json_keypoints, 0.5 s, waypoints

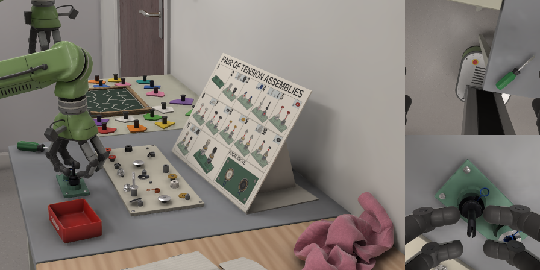R 400 -179 33, 4 5 -100, -75 67 0, 19, tips 18 -18 131, 18 17 131, -18 18 130, -18 -17 130. L 369 198 201, 0 0 -100, 20 -98 0, 126, tips 18 74 147, 18 -74 147, -18 -74 147, -18 74 147. Base. Camera 261 -1535 587, 28 90 -32, 96 -29 2
{"right": {"points": [395.0, -185.0, 153.1, 414.4, -191.9, 33.2, 385.2, -165.8, 33.4], "thumb": [18.4, -17.8, 130.9], "index": [18.4, 17.3, 130.9], "middle": [-18.4, 17.5, 130.4], "ring": [-18.4, -17.2, 130.4]}, "left": {"points": [369.6, 197.7, 321.2, 383.8, 126.3, 201.1, 354.1, 269.3, 201.4], "thumb": [18.4, 74.0, 146.6], "index": [18.4, -74.1, 146.5], "middle": [-18.4, -74.1, 146.5], "ring": [-18.4, 74.1, 146.5]}, "base": [0.0, 0.0, 0.000]}

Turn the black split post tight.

{"right": {"points": [383.9, -183.6, 152.9, 399.0, -168.7, 33.1, 362.4, -183.2, 33.2], "thumb": [18.4, -18.1, 130.9], "index": [18.4, 18.0, 130.9], "middle": [-18.4, 17.0, 130.2], "ring": [-18.4, -17.4, 130.2]}, "left": {"points": [369.7, 197.7, 321.1, 384.0, 126.3, 201.0, 354.3, 269.4, 201.3]}, "base": [-0.1, -0.1, 0.000]}
